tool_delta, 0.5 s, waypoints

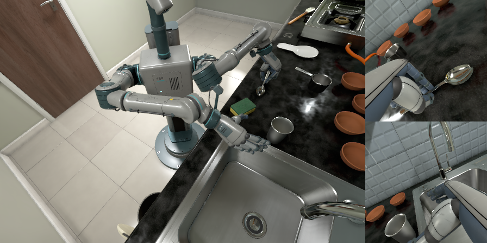R 191 483 297, 81 50 31, 35 0 -94, 93, tips 15 -10 122, 21 103 119, 4 105 123, -13 105 119, -28 101 98. L 363 610 668, -10 99 -2, -86 -7 50, 3, tips 15 -38 122, 23 -56 121, 7 -56 123, -8 -28 68, -16 -30 59. Camera 1534, -7 81 58, 100 9 0

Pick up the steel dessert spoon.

R500500500 L503499475500500500497t502486494i499507498m499507497r500500497l500500500
